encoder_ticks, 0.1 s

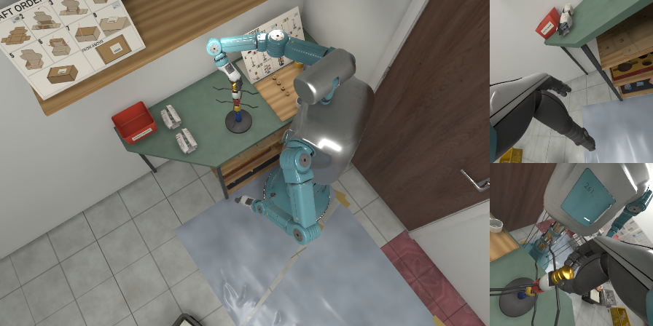R joints 90 4 -83 41 116 -111 -115, 473 -67 1165, 0 0 -100, -93 35 0, 28, tips 15 24 125, 24 67 126, 7 67 126. L joints -45 40 -5 108 -5 -22 44, 189 360 800, 0 0 -100, -100 0 0, 96, tips 15 12 123, 21 -106 124, 4 -106 125. Torso joints 457. Base. Camera -52 740 2586, 19 -31 -93, -89 -46 -3
3071,2093,1107,2513,3370,780,735,28,15,24,125,24,67,126,7,67,126,1532,2498,1988,3273,1992,1797,2553,96,15,12,123,21,-106,124,4,-106,125,457,0,0,2048

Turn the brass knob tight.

3071,2094,1107,2513,3370,780,735,10,16,39,121,23,61,124,7,62,123,1531,2498,1988,3273,1992,1797,2553,96,15,12,123,21,-106,124,4,-106,125,457,0,0,2048
